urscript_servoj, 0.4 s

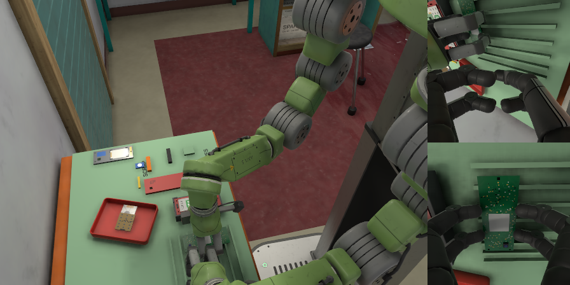R joints -36 -15 50 75 125 142 67, 390 28 840, 0 0 -100, -6 100 0, 38, tips 19 -27 131, 18 27 131, -18 27 131, -18 -27 130. L joints 18 -27 50 92 96 -140 -43, 430 141 911, 20 -61 -77, 16 79 -59, 0, tips 0 0 147, 18 -11 108, -18 -11 109, -18 11 109. Torso joints 713. Base. Camera 434 463 1664, -11 -67 -73, -98 18 -2
servoj([-0.6269, -0.2656, 0.8790, 1.3086, 2.1787, 2.4744, 1.1766]) # right
rq_move(177) # right
set_thumb([0.019, -0.027, 0.131]) # right
set_index([0.018, 0.027, 0.131]) # right
set_middle([-0.018, 0.027, 0.131]) # right
set_ring([-0.018, -0.027, 0.130]) # right
servoj([0.3097, -0.4718, 0.8756, 1.6000, 1.6796, -2.4368, -0.7508]) # left
rq_move(255) # left
set_thumb([0.000, 0.000, 0.147]) # left
set_index([0.018, -0.011, 0.108]) # left
set_middle([-0.018, -0.011, 0.109]) # left
set_ring([-0.018, 0.011, 0.109]) # left
set_torso([0.713])
set_base([0.000, 0.000, 0.0000])

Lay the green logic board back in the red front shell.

servoj([-0.6274, -0.2727, 0.8973, 1.3062, 2.1637, 2.4931, 1.1624]) # right
rq_move(207) # right
set_thumb([0.019, -0.025, 0.130]) # right
set_index([0.018, 0.021, 0.129]) # right
set_middle([-0.018, 0.022, 0.129]) # right
set_ring([-0.018, -0.022, 0.129]) # right
rq_move(254) # left
set_thumb([0.001, 0.001, 0.147]) # left
set_ring([-0.018, 0.011, 0.108]) # left
set_base([0.000, 0.000, -0.0003])
